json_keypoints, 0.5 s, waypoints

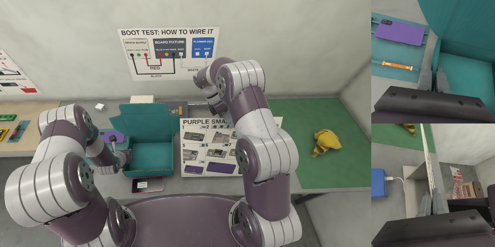R 427 -216 250, -45 -54 -71, -86 3 52, 7. L 412 260 63, 62 0 -78, 1 -100 1, 13. Base. Head -3 54. Camera 16 -3 842, 58 -3 -81, -5 -100 0
{"right": {"points": [480.8, -151.3, 335.3, 438.5, -216.3, 242.7, 415.2, -215.5, 256.8]}, "left": {"points": [337.8, 260.2, 156.8, 412.4, 243.6, 62.7, 412.1, 276.6, 62.5]}, "base": [0.0, 0.0, 0.000], "head": [-0.050, 0.949]}

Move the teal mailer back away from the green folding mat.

{"right": {"points": [481.2, -151.0, 330.7, 452.9, -216.6, 229.8, 401.4, -214.6, 260.9]}, "left": {"points": [337.9, 260.4, 155.0, 412.1, 229.3, 60.7, 412.2, 291.3, 60.7]}, "base": [0.0, 0.1, 0.000], "head": [-0.048, 0.949]}
